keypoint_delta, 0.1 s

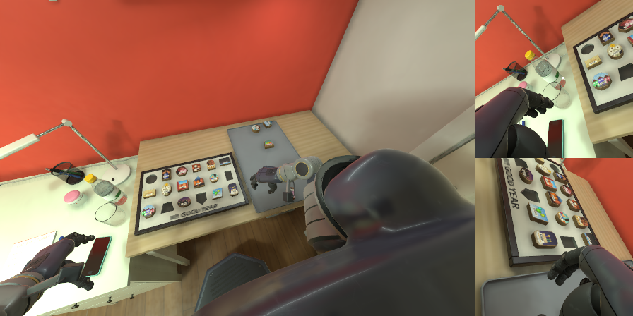R 107 605 309, 0 100 0, -91 0 42, 47, tips 15 16 124, 24 78 125, 7 78 126, -10 40 66, -21 39 60. L -386 487 44, 0 100 1, 51 0 -86, 96, tips 15 12 123, 21 -106 124, 4 -106 125, -13 -107 122, -28 -104 102. Base. Head -31 52. Camera 673, 0 79 62, 100 0 0

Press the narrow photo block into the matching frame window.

R564502503503502505488499494t500500500i500500500m500500500r500500500l500500500 L500500500
